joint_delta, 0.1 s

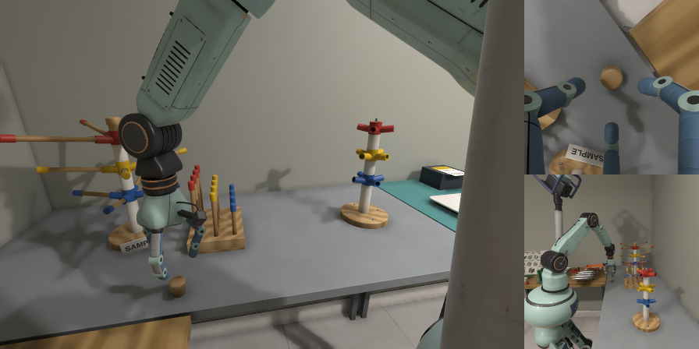R joints -55 42 95 -9 39 -48, 287 449 89, 0 1 -100, -34 94 1, 64, tips 0 -40 147, 35 20 147, -35 20 147. Torso joints 285. Base. Camera -135 335 401, 93 -16 -33, -18 -98 -2

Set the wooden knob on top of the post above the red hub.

R501511502498488503494t500505500i495497500m504498500 B500500500
